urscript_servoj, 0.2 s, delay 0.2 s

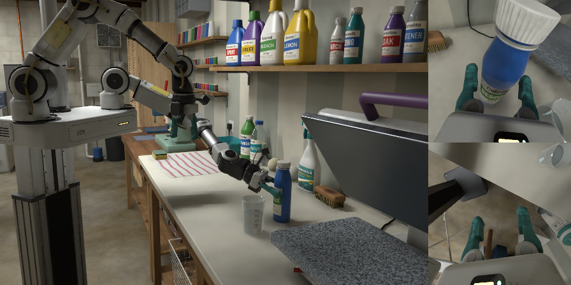R joints -30 30 -8 99 5 51 113, 459 -7 280, 0 0 -100, 100 -6 0, 58. L joints 32 114 74 60 -18 -29 -74, 717 137 102, 94 -6 -34, -7 -100 0, 72. Torso joints 856. Camera 959 -884 464, -41 89 -20, 91 42 0
servoj([-0.5276, 0.5259, -0.1467, 1.7232, 0.0908, 0.8974, 1.9786]) # right
rq_move(50) # right
servoj([0.5637, 1.9837, 1.2867, 1.0547, -0.3206, -0.5069, -1.2905]) # left
rq_move(0) # left
set_torso([0.856])

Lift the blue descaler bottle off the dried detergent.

servoj([-0.5572, 0.5281, -0.1833, 1.7229, 0.1162, 0.9016, 2.1410]) # right
servoj([0.4496, 2.0035, 1.3275, 0.8586, -0.3686, -0.4224, -1.2234]) # left
